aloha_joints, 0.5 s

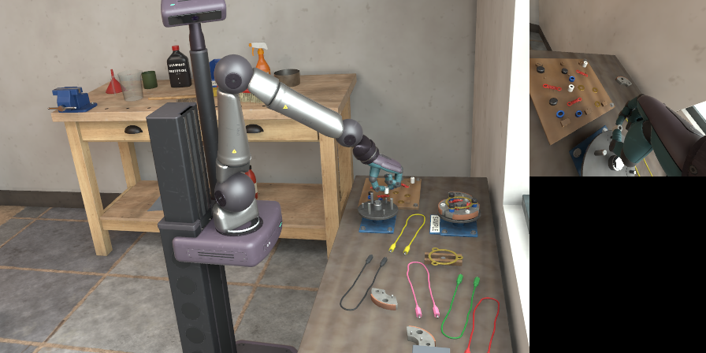R joints 30 10 49 118 6 19 -20, 467 160 77, 1 0 -100, 85 52 1, 1, tips 17 34 106, 19 57 108, 7 44 66, -10 42 59, -22 41 53. Torso joints 570. Base. Camera 662 -1427 829, -31 87 -39, 95 29 -10
[0.524, 0.168, 0.855, 2.066, 0.109, 0.331, -0.358, 0.01, 0.017, 0.034, 0.106, 0.019, 0.057, 0.108, 0.007, 0.044, 0.066, -0.010, 0.042, 0.059, -0.022, 0.041, 0.053, 0.570, 0.000, 0.000, 0.000]

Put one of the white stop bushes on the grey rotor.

[0.578, 0.175, 0.879, 2.090, 0.149, 0.313, -0.427, 0.00, 0.018, 0.038, 0.105, 0.019, 0.054, 0.107, 0.007, 0.044, 0.065, -0.010, 0.043, 0.058, -0.021, 0.040, 0.053, 0.571, 0.000, 0.000, 0.000]
